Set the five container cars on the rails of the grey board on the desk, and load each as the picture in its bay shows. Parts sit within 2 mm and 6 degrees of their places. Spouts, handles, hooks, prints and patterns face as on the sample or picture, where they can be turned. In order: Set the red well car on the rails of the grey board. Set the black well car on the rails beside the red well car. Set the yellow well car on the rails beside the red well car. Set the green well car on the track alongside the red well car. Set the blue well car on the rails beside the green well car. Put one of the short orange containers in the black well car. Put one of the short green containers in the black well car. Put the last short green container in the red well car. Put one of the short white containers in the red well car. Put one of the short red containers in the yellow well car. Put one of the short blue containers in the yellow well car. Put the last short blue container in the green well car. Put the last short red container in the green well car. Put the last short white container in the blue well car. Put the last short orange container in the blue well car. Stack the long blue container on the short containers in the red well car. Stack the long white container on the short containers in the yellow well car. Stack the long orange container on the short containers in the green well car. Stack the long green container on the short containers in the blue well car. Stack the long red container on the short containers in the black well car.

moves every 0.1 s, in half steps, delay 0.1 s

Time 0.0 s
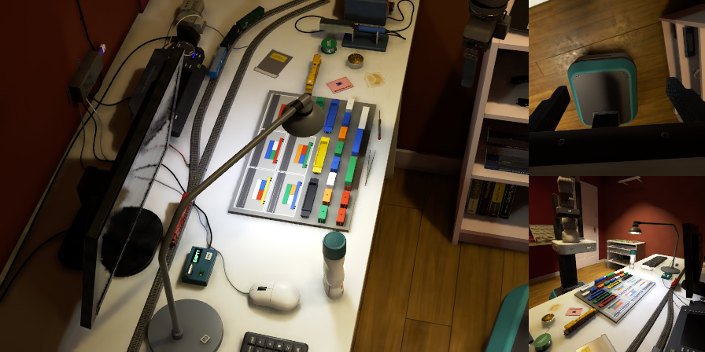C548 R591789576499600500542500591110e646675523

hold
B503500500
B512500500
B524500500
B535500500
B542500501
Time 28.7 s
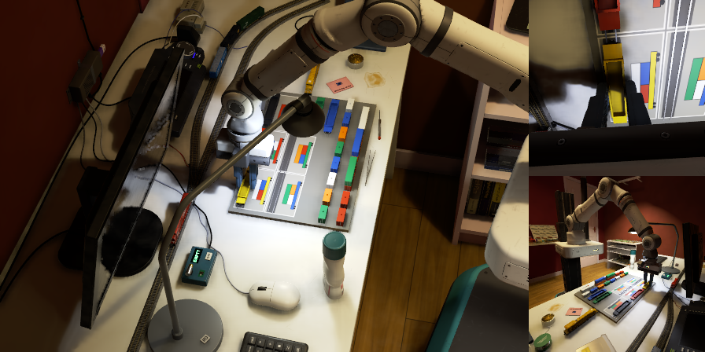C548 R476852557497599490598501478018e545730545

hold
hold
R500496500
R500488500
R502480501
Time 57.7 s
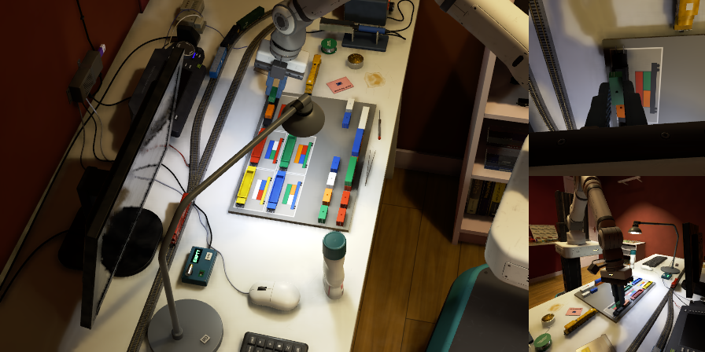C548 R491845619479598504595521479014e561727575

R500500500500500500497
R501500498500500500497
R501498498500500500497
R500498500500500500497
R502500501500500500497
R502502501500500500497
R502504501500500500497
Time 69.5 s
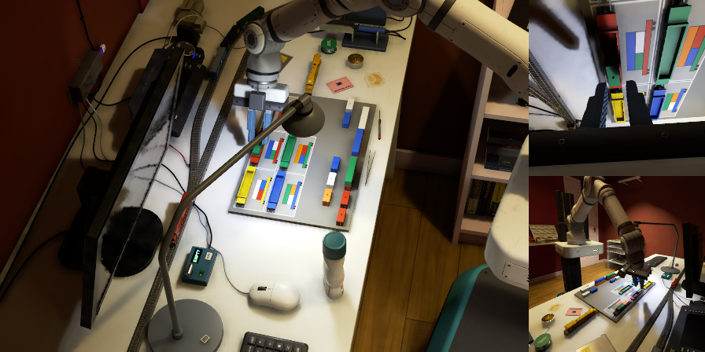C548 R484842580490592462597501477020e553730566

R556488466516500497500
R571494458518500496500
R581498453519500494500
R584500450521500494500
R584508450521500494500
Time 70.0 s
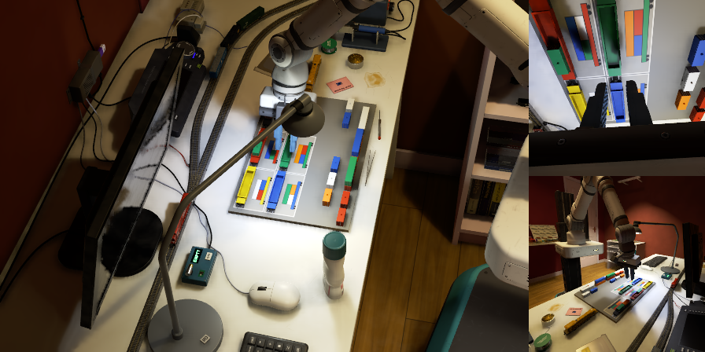C548 R502841569493597478597501477020e560712556

R584514452521500494500
R575522458519500494500
R565526463516500495500
R545526473512500496500
R529520482508500496500
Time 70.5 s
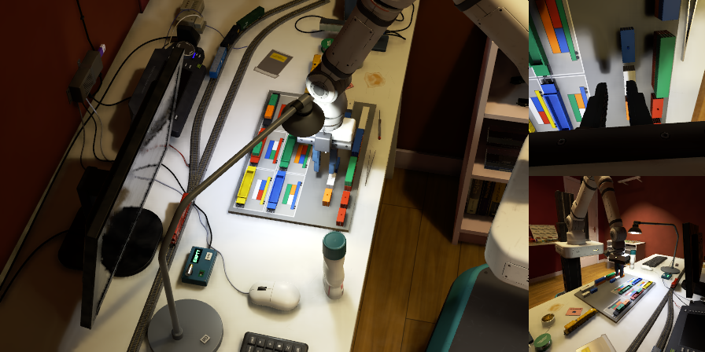C548 R519846559497600492597501477020e563706549

R513510492
hold
hold
R500500500
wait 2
R499508502
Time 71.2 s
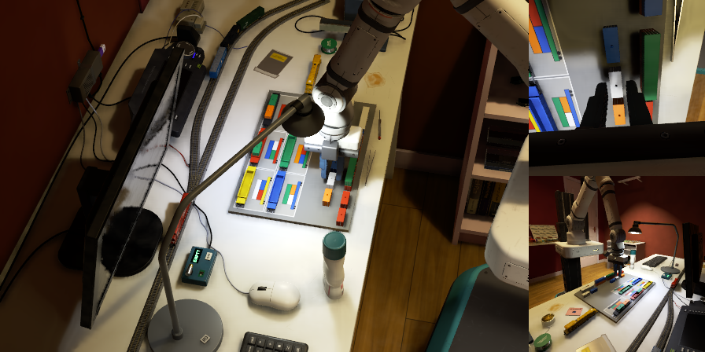C548 R522848558498600495597500477020e562706547

R499516502502500501500
R500516500
R500510500
hold
R500502500
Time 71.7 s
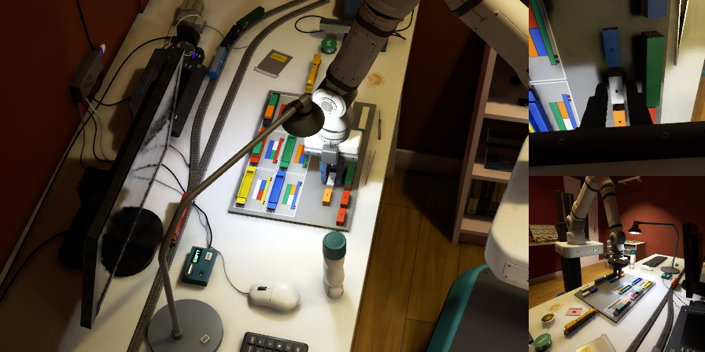C548 R521851558498600495597501477020e560708547

hold
R500500500500500500497
R500500500500500500497
R500500500500500500497
R500500500500500500497
hold
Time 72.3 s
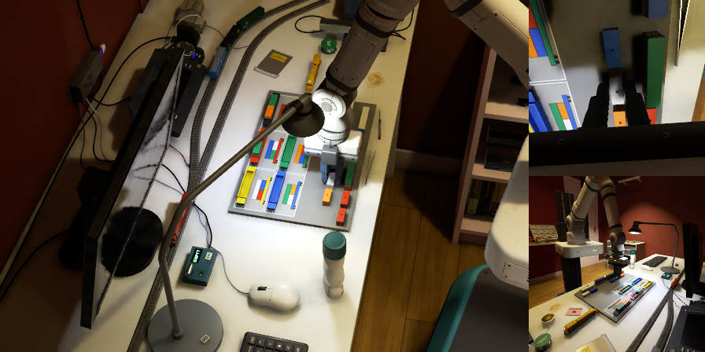C548 R521851558498600495597501477014e560708547

R500498500500500500497
hold
R500500500500500500497
R500496500500500500497
R500486500500500500497
R497472503500500500497
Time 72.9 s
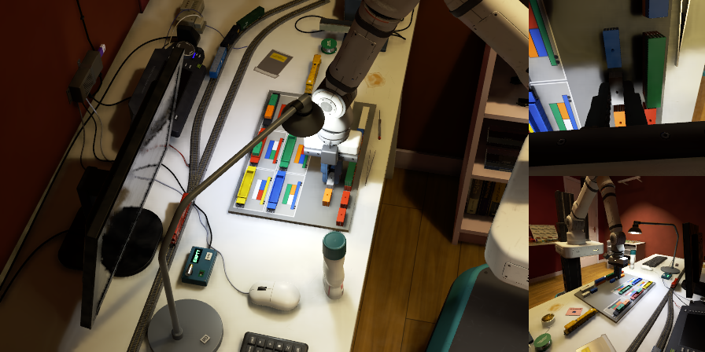C548 R521851558498600495597501477014e560708547

R490464509499500502497
R473462523501500504497
R458468538502500507497
R440480552501500509497
R429492561503500511497
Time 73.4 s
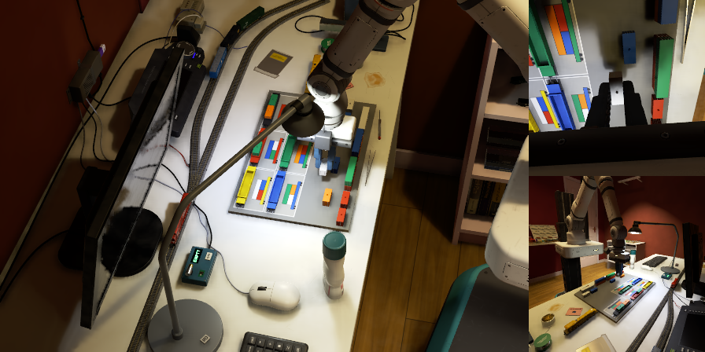C548 R516843563495600496597504477014e564704548

R423498567502500513497
R422500569502500513497
R424500569504500514497
R425504566504498512497
R432508557503500511497
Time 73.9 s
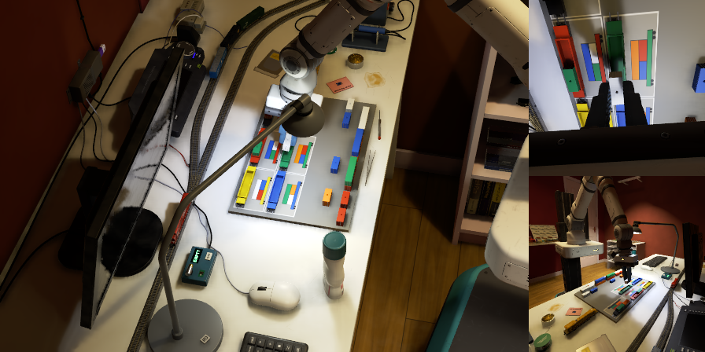C548 R497842580485599498596514478014e560712556

R447512545501500509497
R465510528502500507497
R482508515503500505497
R494504506501500503497
R499502502500500500497
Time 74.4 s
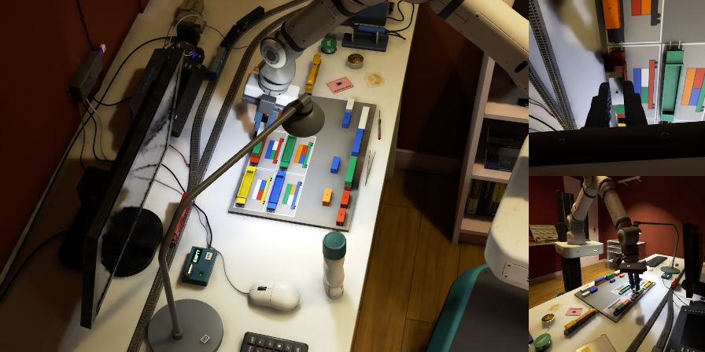C548 R485844590478598499595521478014e556720561

hold
R501500498500500500497
R501500498500500500497
R500500500500500500497
R500500500500500500497
R500500500500500500497
R500498500500500500497
R500502500500500500497
R502510501500500500497
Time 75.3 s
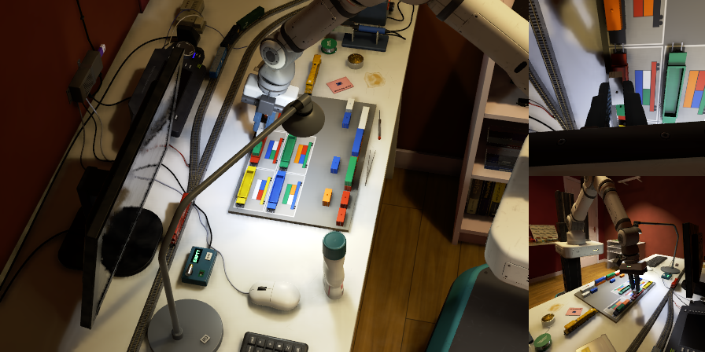C548 R485844590478598499595521478014e556721561

R501514498500500500497
R499510496500500500497
R497506495500500500497
R499506496500500500497
R501506498500500500497
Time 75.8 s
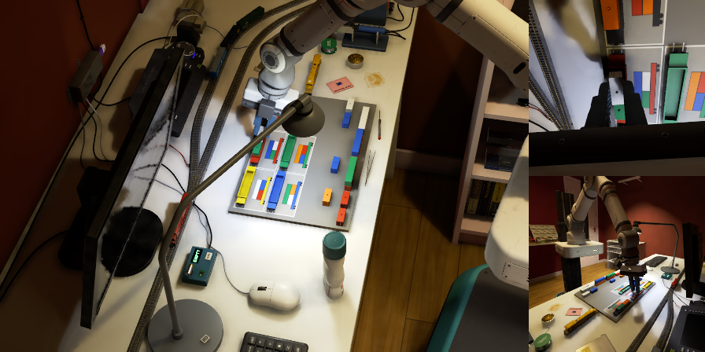C548 R484847590478598499595521478014e555722561

R503504499500500500497
R502502501501500498497
R501504503499500496497
R499506502496500488500
R499508502494500479500
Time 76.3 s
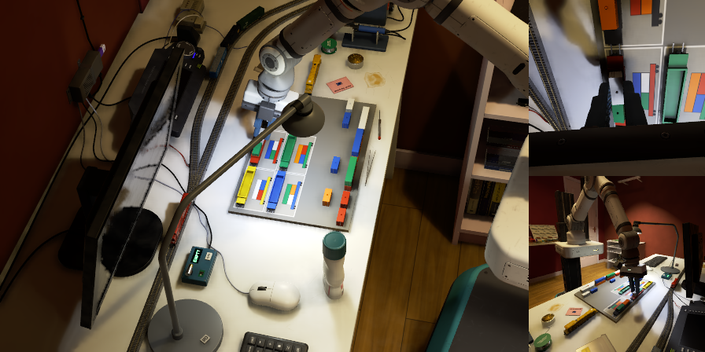C548 R485848589480598499596520478014e554723561

R497506501496500475500
R497504501495500477500
R499502502497500484510
R500502500498500493507
hold
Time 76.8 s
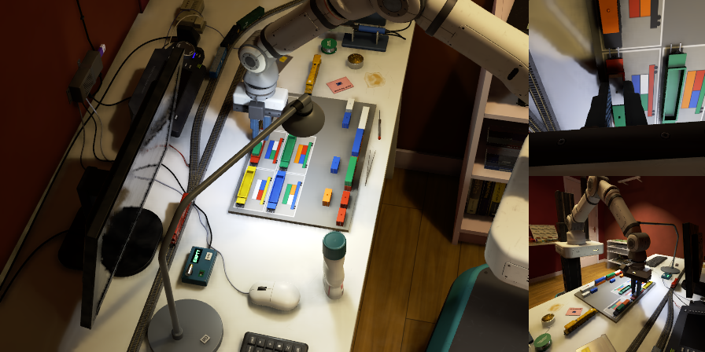C548 R484850590498600495598501478014e550732562

hold
R500496500
R500486500
R503476499
R503468497
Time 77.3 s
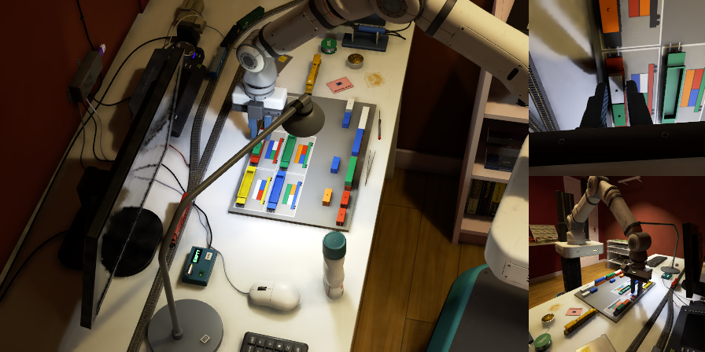C548 R484849590498600494598501478021e550731562

R513466487498500499500
R526470473496500501500
R542480457493500502500
R558492439491500503500
R570498429489500503500
